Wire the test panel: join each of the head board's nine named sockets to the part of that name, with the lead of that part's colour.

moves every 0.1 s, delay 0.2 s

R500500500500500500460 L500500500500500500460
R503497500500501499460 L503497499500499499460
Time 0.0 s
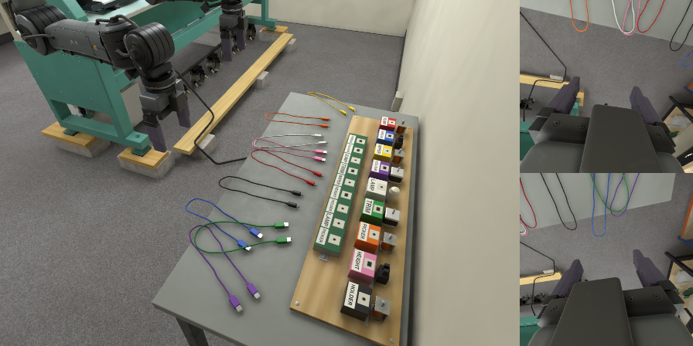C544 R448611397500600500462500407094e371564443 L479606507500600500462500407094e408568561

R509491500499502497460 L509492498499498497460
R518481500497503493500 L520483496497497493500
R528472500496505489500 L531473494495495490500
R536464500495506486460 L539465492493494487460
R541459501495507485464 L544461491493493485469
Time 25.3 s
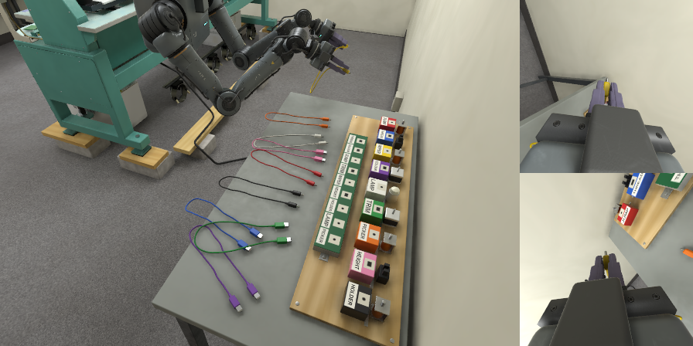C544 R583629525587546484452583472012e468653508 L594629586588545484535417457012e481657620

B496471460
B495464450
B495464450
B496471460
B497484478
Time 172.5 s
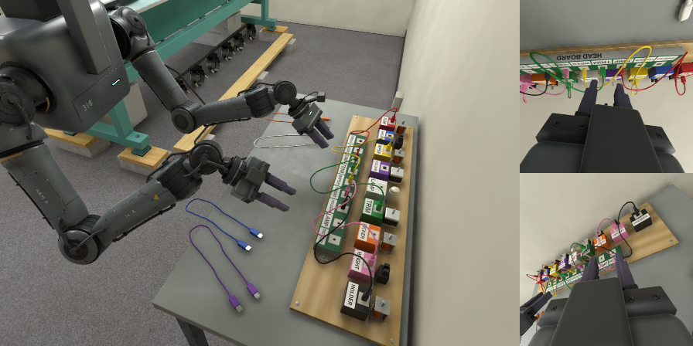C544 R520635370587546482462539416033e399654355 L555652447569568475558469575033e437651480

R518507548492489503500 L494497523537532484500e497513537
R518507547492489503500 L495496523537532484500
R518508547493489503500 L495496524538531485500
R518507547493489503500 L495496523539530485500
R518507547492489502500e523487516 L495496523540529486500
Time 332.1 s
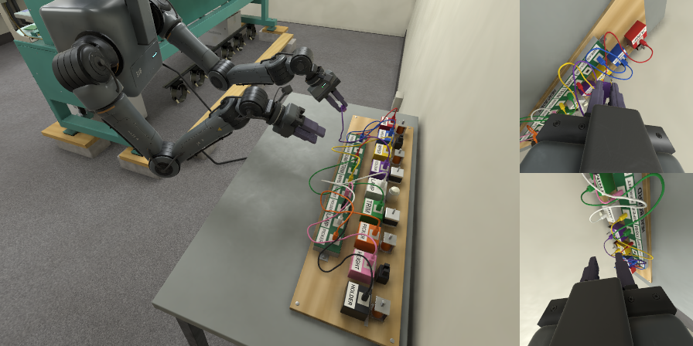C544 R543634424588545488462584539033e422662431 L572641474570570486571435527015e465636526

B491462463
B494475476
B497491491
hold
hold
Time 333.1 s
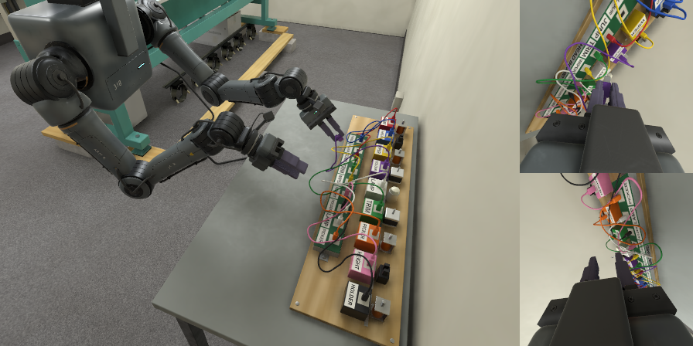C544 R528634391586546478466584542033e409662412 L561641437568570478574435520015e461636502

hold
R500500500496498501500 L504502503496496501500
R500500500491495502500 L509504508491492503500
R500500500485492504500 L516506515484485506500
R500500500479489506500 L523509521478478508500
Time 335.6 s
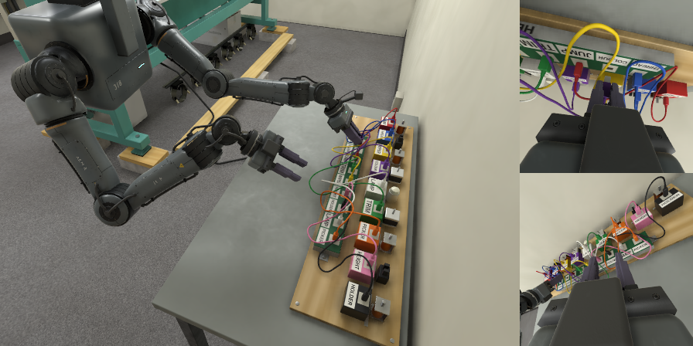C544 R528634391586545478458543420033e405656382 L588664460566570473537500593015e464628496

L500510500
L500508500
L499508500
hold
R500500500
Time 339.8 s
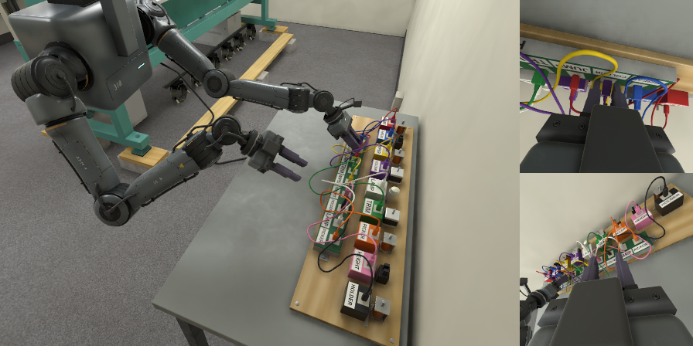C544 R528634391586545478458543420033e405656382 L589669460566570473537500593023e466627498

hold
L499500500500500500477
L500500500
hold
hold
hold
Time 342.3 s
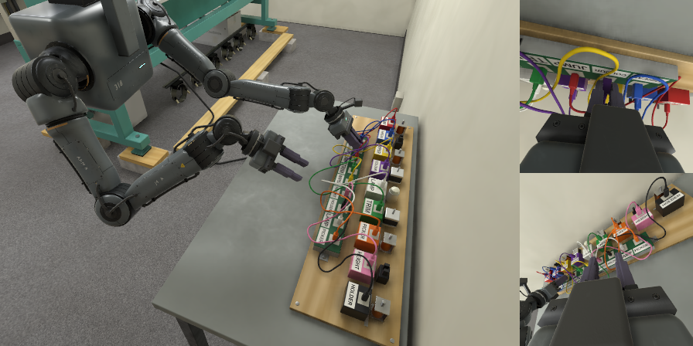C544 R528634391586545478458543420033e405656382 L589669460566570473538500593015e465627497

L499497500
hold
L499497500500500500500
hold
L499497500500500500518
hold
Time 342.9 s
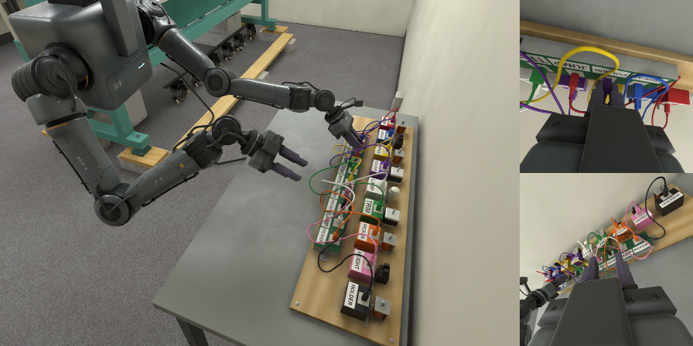C544 R528634391586545478458543420033e405656382 L589669460566570473537500593015e466626497

hold
hold
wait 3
L499499500
hold
L500501500
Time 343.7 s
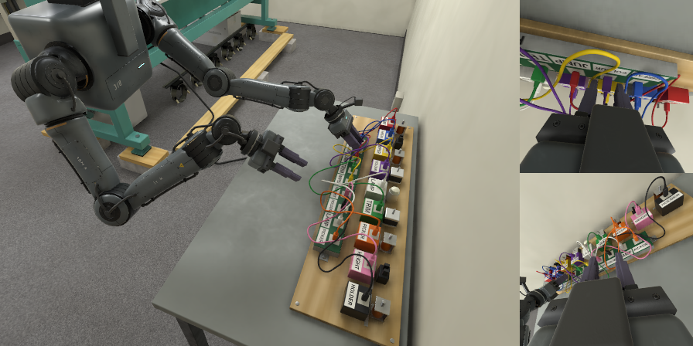C544 R528634391586545478458543420033e405656382 L589668460566570473537500593033e466626497

hold
L500502500
L500501500
L497497502
L492492503
L485486506
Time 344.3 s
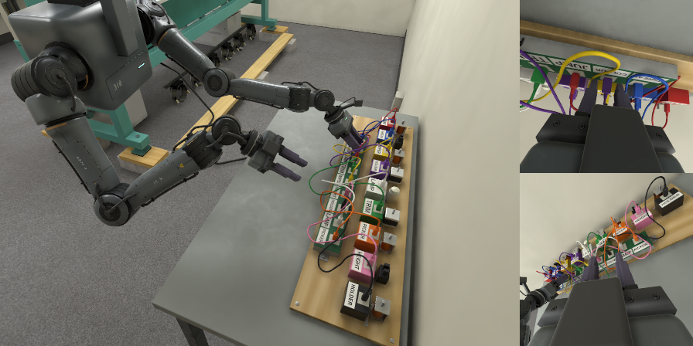C544 R528634391586545478458543420033e405656382 L589668460566570473537500593033e465627497

L478479509e480522497
L472474512e478526501
L468472514502501499500e479529509
L469473515507507496500e483529518
L472477515513514492500
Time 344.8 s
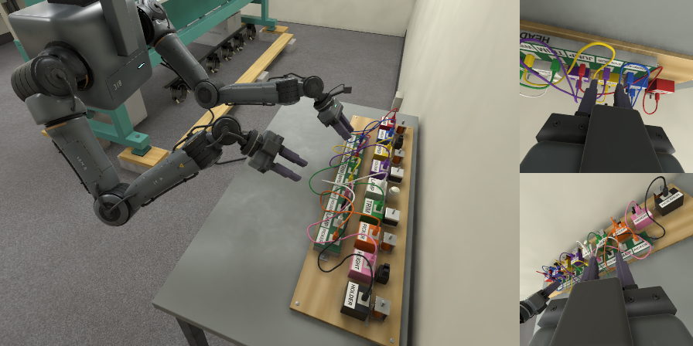C544 R528634391586545478458543420033e405656382 L575656465567570474538499592033e454640497

L478482514522521488500
L484486514529527484500
L488488514534530482500
L489489513536531481500
L490489513537530481500
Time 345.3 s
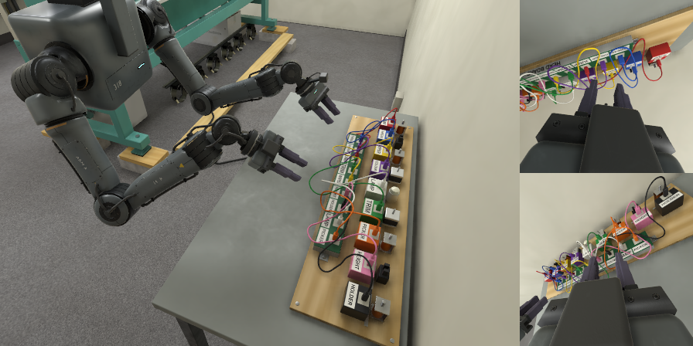C544 R528634391586545478458543420033e405656382 L564646473573564475564450558033e448653513

R500500499 L490489514537529481500
L489488514538528482500
L489488513539526482500
L490489513540525482500e506497549
R499500500 L490489513540525482500e507492549
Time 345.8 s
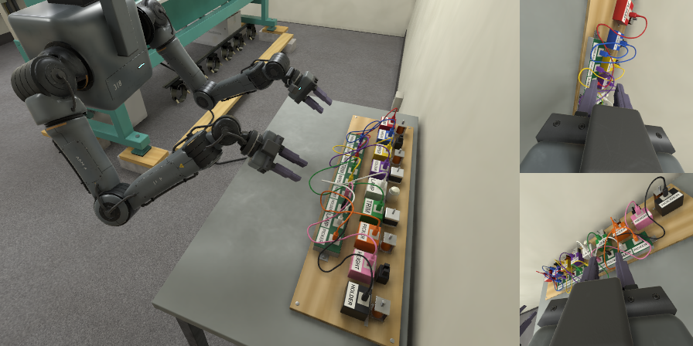C544 R528634390586545478458543420033e405656383 L557640481581554477547417469033e448657534

L490489513537522484500e508489546
R500500499e500499498 L491491511534518486500e509486541
Re501499498 L494493507525513490500e507487529
L496496504515508494500e504491518
L498498502507504498500e502496508
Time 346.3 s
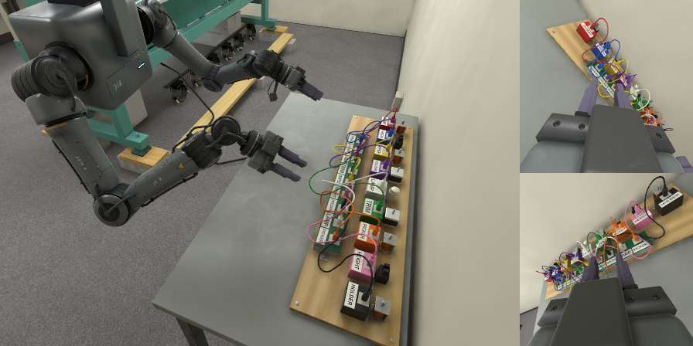C544 R528634390586545478458543420033e405656382 L552634487586546479504452412033e452651559

hold
hold
hold
B500500499
B500500492
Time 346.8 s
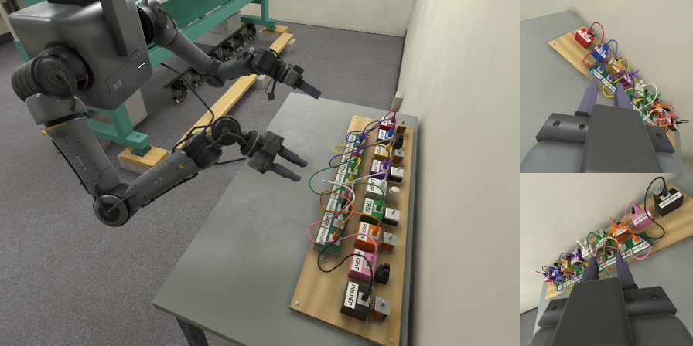C544 R528634390586545478458543420033e405656382 L552634487586545478500457410033e453650561

B500500478
B500500462
B500500448
B500500439
B500500434
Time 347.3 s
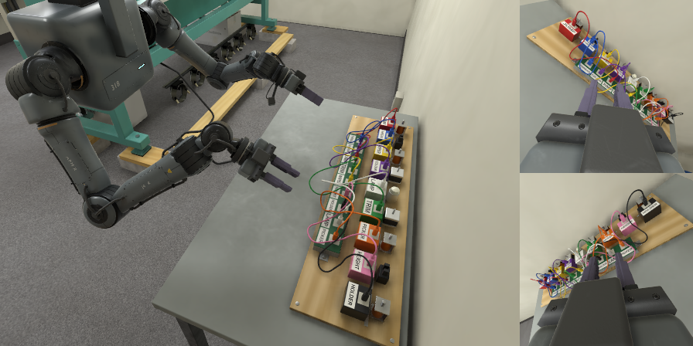C544 R517634375584545469449543425033e394656380 L552634468584545469490457410033e461650552

B500500433
B500500436
B500500443
B500501454
B500501467
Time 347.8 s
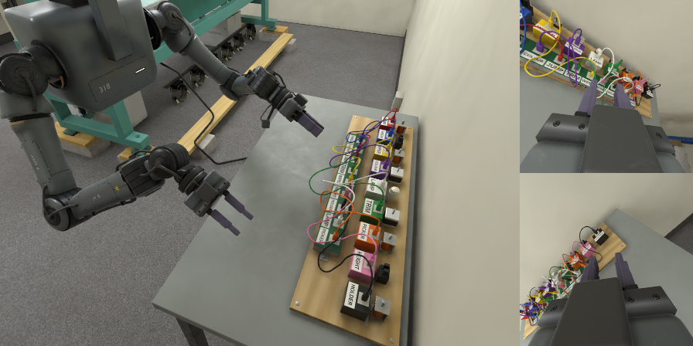C544 R487634343573545450432543440033e369656379 L543634426573546450468457415033e477650529

L501500501 B500500482
hold
hold
hold
hold
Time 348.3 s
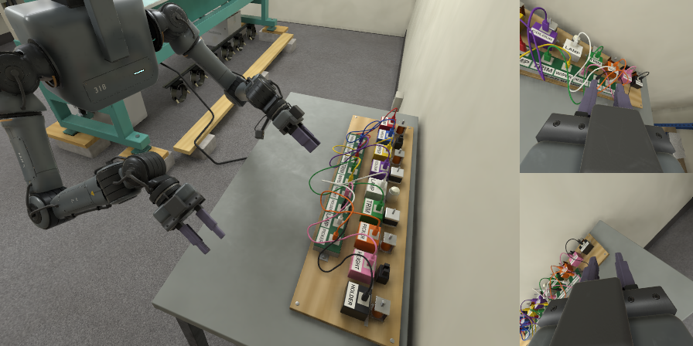C544 R478634337570545445429543444033e363656380 L540634415570546445463457418033e480650523

hold
L504501502496497504495
L509501504491492509500
L516503508484485516500
L523504511478479522500
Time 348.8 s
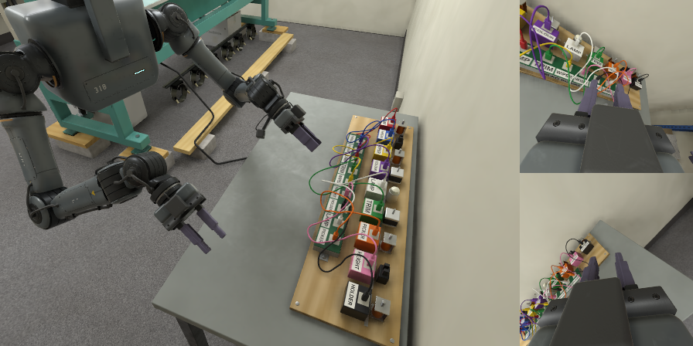C544 R478634337570545445429543444033e363656380 L542634416570547446471450419033e477652521

R500500500 L527505513473474526500
L530505514470470527500
L531505515469468527500
L532504516469467526500
L531504516469467526500e503492477
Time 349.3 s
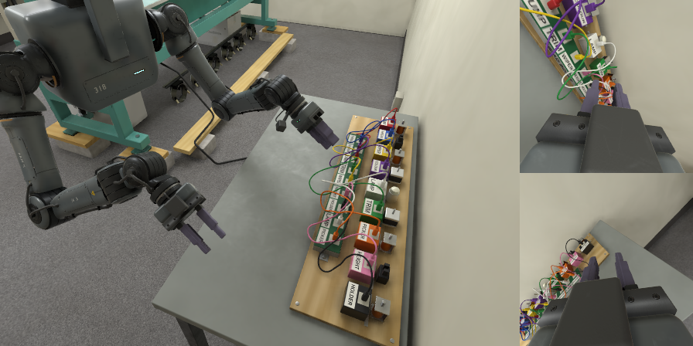C544 R478634337570545445429543444033e363655379 L557637424570555455538417459028e467656505

L531504515469466525500e507489479
L532503515469464523500e509486479
L531504515469463522500e510483478
L531504515469463522500e513480479
L531505515471463520500e514478479
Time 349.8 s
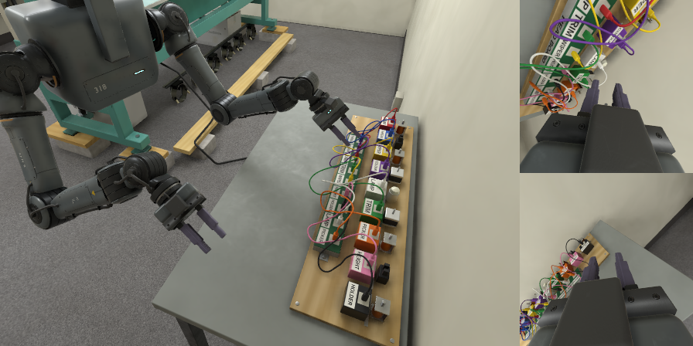C544 R478634337570545445429543444033e363655379 L574640432568564465572447545028e470650491

L529507513475467517500e513478480
L525511509479472514500
L521518504486481509500
L518523499493490504500
L514525497498496501500
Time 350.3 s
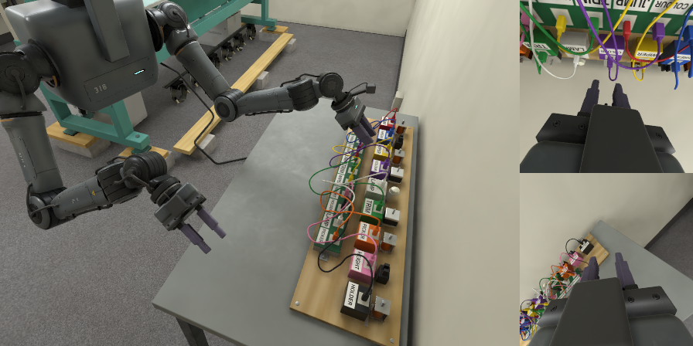C544 R478634337570545445429543444033e363656379 L589646437565571472541498591028e476639480

L511522497
L508516498
L505509498
L502504499
L501501499
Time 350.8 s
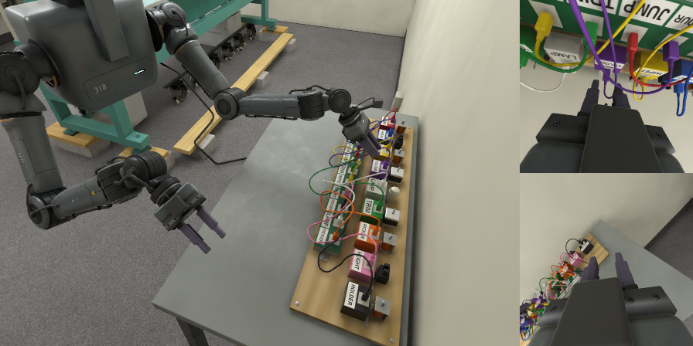C544 R478634337570545445429543444033e363656379 L594657436565571474537500593028e476636478

hold
L500500500
hold
hold
L500500500500500500524
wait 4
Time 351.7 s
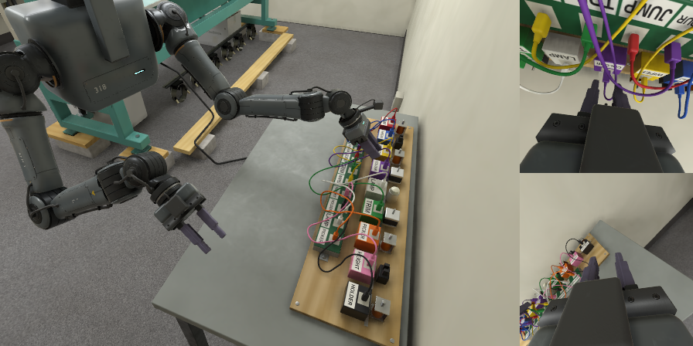C544 R478634337570545445429543444033e363656379 L595657436566571474537500593028e476636478

hold
hold
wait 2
L501501499
L503503499
L507507497
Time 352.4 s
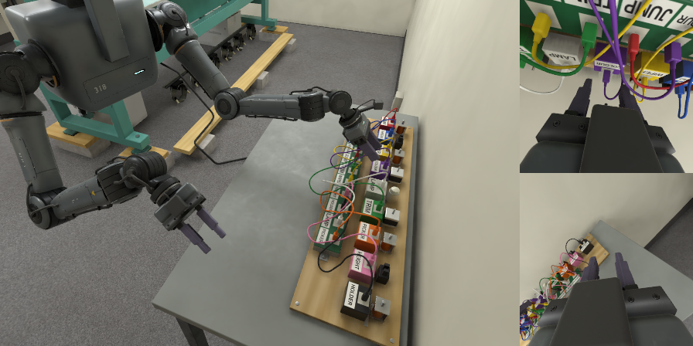C544 R478634337570545445429543444033e363656379 L595657436566571474537500593052e476636478

L512512496
L515515495
L515514495
L511511496
L506508497
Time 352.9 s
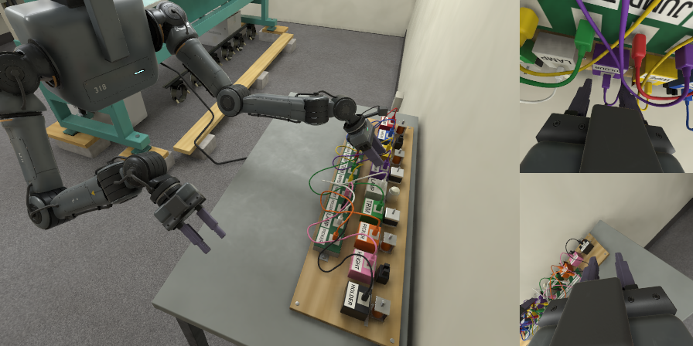C544 R478634337570545445429543444033e363656379 L600663434565571474537500593052e481630477

L503504498
hold
hold
hold
hold
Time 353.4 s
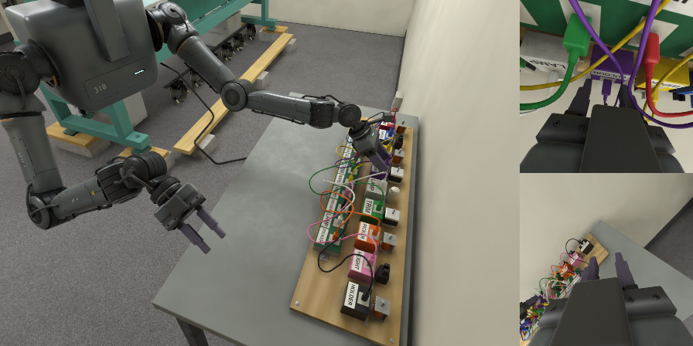C544 R478634337570545445429543444033e363656379 L603665433566571474537500593052e483628477

hold
L500501501
L501501501
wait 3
L500500500500500500460
L500500500500500500460
L500501500500500500460
hold
hold
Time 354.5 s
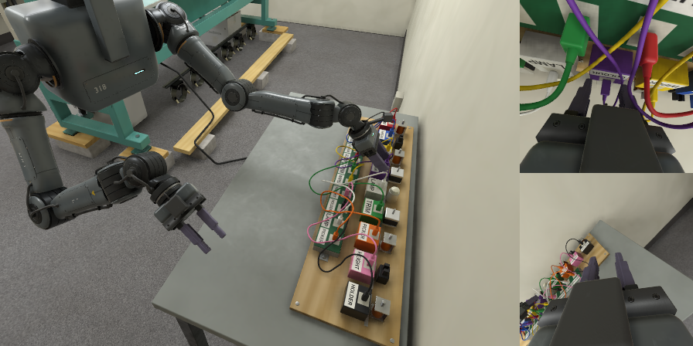C544 R478634337570545445429543444033e363656379 L603666433566571474537500593052e483628478

L500500500500500500461
hold
hold
hold
hold
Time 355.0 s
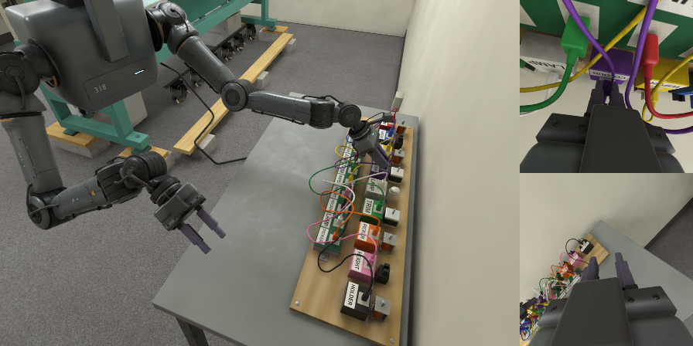C544 R478634337570545445429543444033e363656379 L603666433566571474537500593015e483628478

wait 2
L499503501
L498506501500500501500
L497513502501500502500
L495519502501500503500
L494523503502500504500
L494526503502500505500
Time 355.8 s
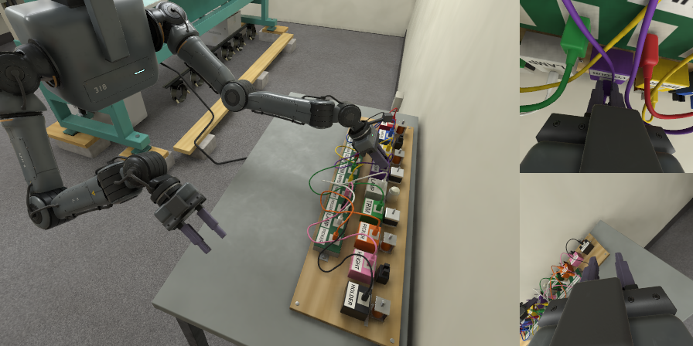C544 R478634337570545445429543444033e363655379 L603666433566570473538500593015e482629478

hold
L493526503
hold
hold
L495519503501500503500
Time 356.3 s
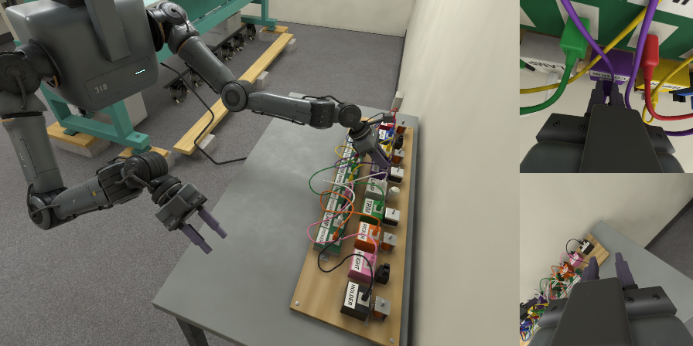C544 R479634337570545445429543444033e363656379 L603666433565571473538500593015e482629477

L496512502
L498505501501500501500
L499499501500500500500
L500497501
hold
hold
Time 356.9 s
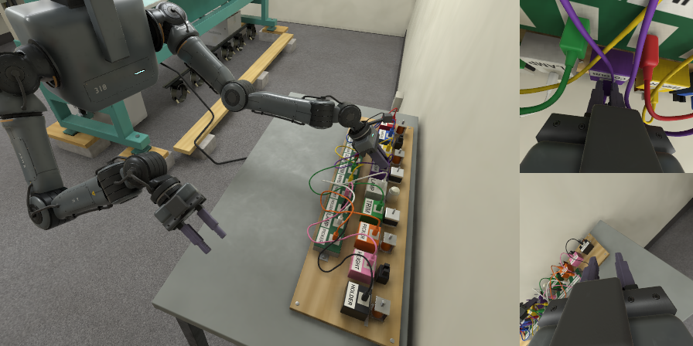C544 R478634337570545445429543444033e363656380 L603666433565571473538500593015e483628477

L500497501500499500518
hold
L500498501
hold
hold
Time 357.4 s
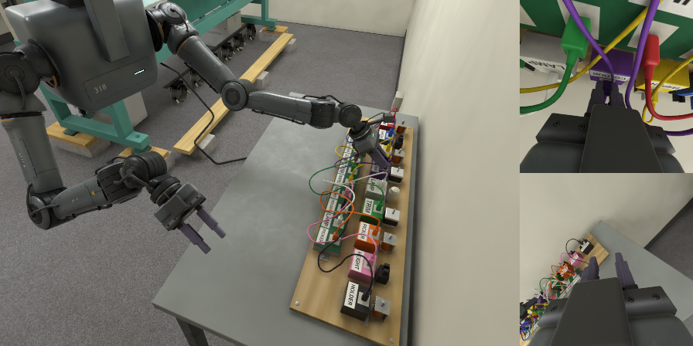C544 R478634337570545445429543444033e363656380 L603666433565571474537500593016e483627477

hold
hold
L500501499
hold
L500501500
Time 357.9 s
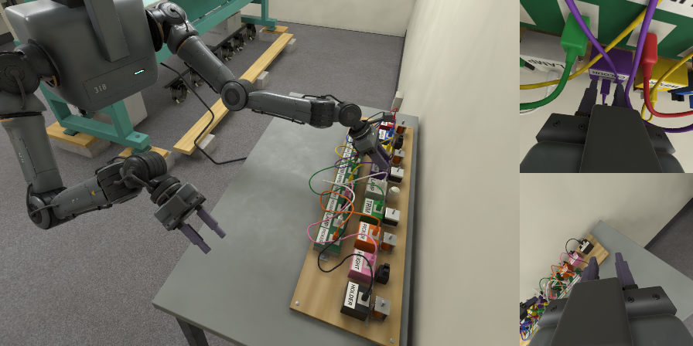C544 R478634337570545445429543444033e363656379 L603666433566571474537500593033e483627477

L499501500
L496497502
L492491504
L484482506
L476474509
L470467513
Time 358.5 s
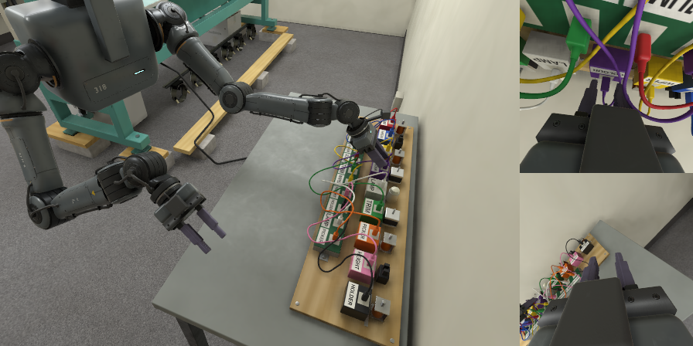C544 R478634337570545445429543444033e363656380 L599661434566571474537500593033e479632476

L466462515
L461460517
L457460518e504520532
L456466518
L459473517
